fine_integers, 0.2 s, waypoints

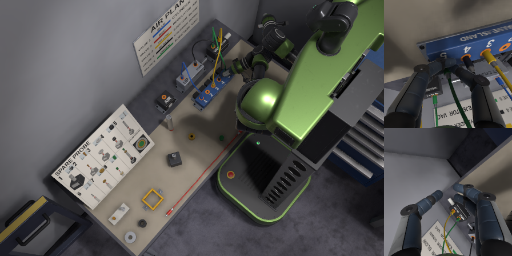R 392 -336 258, 29 -41 -86, -69 53 -49, 20, tips 0 -19 145, 12 18 147, -12 18 147. L 436 -117 59, 46 15 -87, 20 94 27, 0, tips 0 8 144, 12 6 141, -12 -13 146. Base. Camera -107 697 1862, 25 -25 -94, -75 -66 -2
39224,-33634,25809,-12444,26706,-7890,1981,0,-1867,14517,1152,1803,14654,-1151,1845,14689,43640,-11742,5852,3544,26436,3063,0,0,759,14354,1151,572,14076,-1151,-1315,14578,0,0,0

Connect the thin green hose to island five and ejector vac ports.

39313,-33663,25803,-12455,26720,-7871,1913,0,-1812,14461,1152,1798,14639,-1151,1871,14644,43620,-11474,5116,3685,26568,3283,0,0,-2389,12197,1151,1942,13155,-1152,1690,13088,40,-70,-2
